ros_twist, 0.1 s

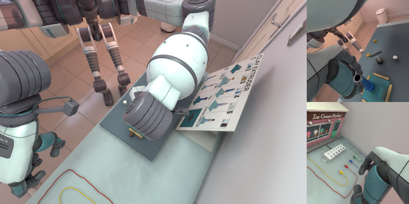R 834 -215 258, 0 0 -100, 73 -69 0, 18, tips 24 32 134, 26 85 135, 8 54 93. L 733 78 168, 1 -2 -100, 100 -8 1, 14, tips 21 -39 152, 34 -78 154, 9 -70 153. Camera 958 1 689, -42 22 -88, 36 93 6

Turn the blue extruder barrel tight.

right_twist: {linear: {x: 0.000, y: -0.001, z: 0.000}, angular: {x: 0.00, y: 0.00, z: 0.00}}
right_gripper: {position: 0.018}
right_thumb: {thumb_x: 0.000, thumb_y: 0.000, thumb_z: 0.000}
right_index: {index_x: 0.000, index_y: 0.000, index_z: 0.000}
right_middle: {middle_x: 0.000, middle_y: 0.000, middle_z: 0.000}
left_twist: {linear: {x: -0.008, y: -0.001, z: 0.003}, angular: {x: -0.04, y: -0.01, z: -1.54}}
left_gripper: {position: 0.000}
left_thumb: {thumb_x: 0.000, thumb_y: 0.000, thumb_z: 0.000}
left_index: {index_x: 0.000, index_y: 0.000, index_z: 0.000}
left_middle: {middle_x: 0.000, middle_y: 0.000, middle_z: 0.000}
